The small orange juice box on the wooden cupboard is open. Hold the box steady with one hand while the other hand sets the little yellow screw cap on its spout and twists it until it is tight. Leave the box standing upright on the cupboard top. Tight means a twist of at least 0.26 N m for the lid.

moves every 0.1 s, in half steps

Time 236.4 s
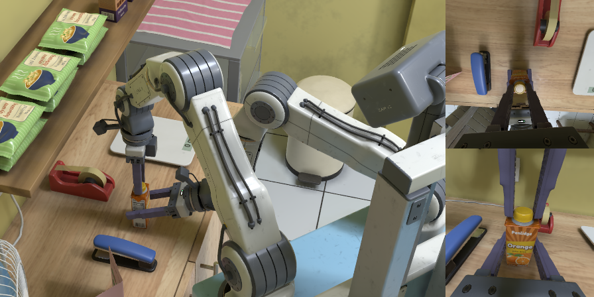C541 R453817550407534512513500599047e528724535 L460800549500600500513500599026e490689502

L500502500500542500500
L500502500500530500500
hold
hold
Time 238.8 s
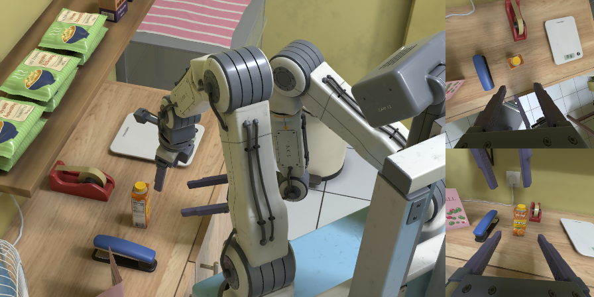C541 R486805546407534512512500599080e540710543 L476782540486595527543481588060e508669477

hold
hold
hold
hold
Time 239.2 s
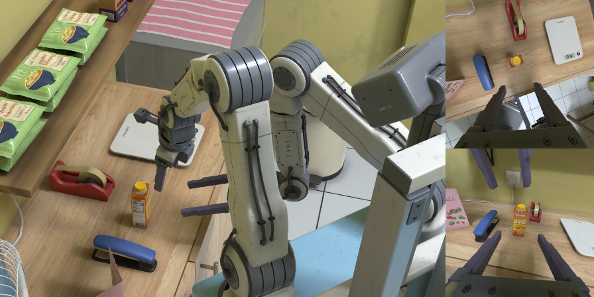C541 R486805546407534512512500599080e540710543 L476782540486595527543481588060e508669477

hold
hold
hold
hold
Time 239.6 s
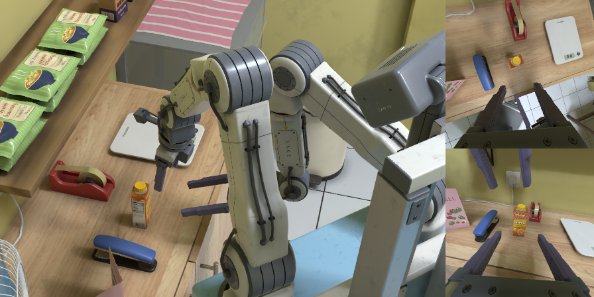C541 R486805546407534512512500599080e540710543 L476782540486595527543481588060e508670477

done
